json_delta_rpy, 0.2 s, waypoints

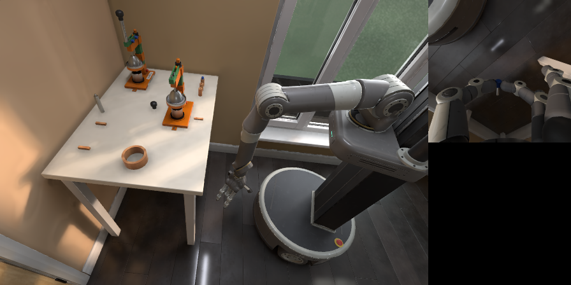R 458 148 342, 1 3 -100, 45 89 3, 7, tips 0 -18 158, 30 95 176, 0 12 160, -30 95 176. Base. Camera 434 767 1426, 18 -65 -74, -93 -35 8

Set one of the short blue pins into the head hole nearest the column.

{"arm": {"position": {"x": 0.2, "y": 0.2, "z": 42.3}, "grip": 0.00, "thumb": {"thumb_x": 0.0, "thumb_y": 4.9, "thumb_z": -2.4}, "index": {"index_x": 0.0, "index_y": 0.3, "index_z": -0.4}, "middle": {"middle_x": 0.0, "middle_y": -8.0, "middle_z": -4.1}, "ring": {"ring_x": 0.0, "ring_y": -0.4, "ring_z": 0.2}}, "base": {"forward": -0.1, "left": 0.0, "turn_left": 0.0}}
